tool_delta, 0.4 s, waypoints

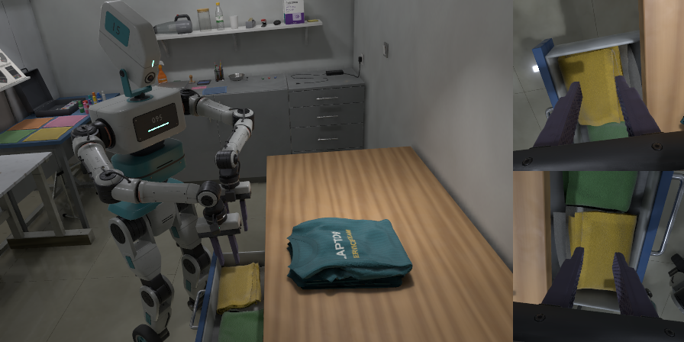R -160 811 1017, 10 99 8, -99 10 6, 39. L -139 805 1185, 5 99 -11, 100 -5 -5, 46. Base. Camera 1697, -4 44 90, 100 9 0

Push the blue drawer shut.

R483556501522505499487 L529487478500500500500 B500500500
